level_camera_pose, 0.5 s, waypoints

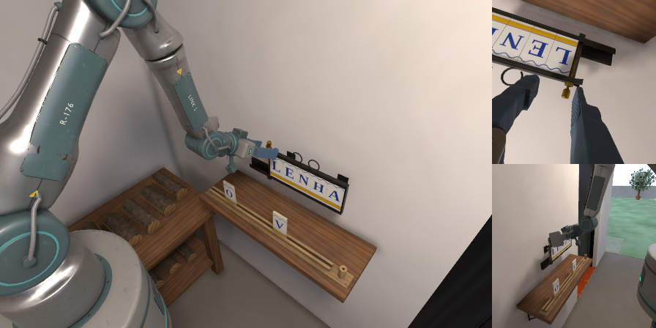R 3 542 743, 56 55 62, -74 0 67, 57. Camera 840, -5 64 77, 100 7 0
R501636436556555562426500567057

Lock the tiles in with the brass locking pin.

R489644429552564557426500568090
